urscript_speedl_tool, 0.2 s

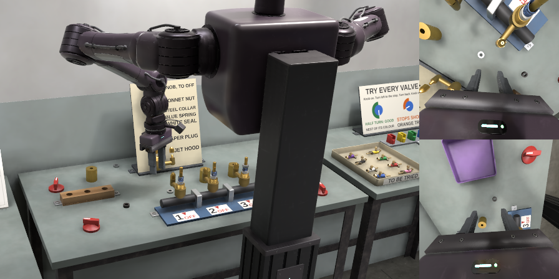R 253 740 1771, 0 100 0, 34 0 -94, 54. L -113 807 1621, 8 100 -5, -51 0 -86, 37. Base. Camera 896, 2 40 92, 100 -6 0

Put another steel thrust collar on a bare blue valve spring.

speedl(in_tool([0.002, 0.000, 0.001, 0.00, 0.00, 0.00]), a=5) # right
rq_move(130) # right
speedl(in_tool([0.099, -0.091, 0.103, 0.00, 0.09, 0.00]), a=5) # left
rq_move(170) # left
set_base([0.000, 0.000, 0.00])
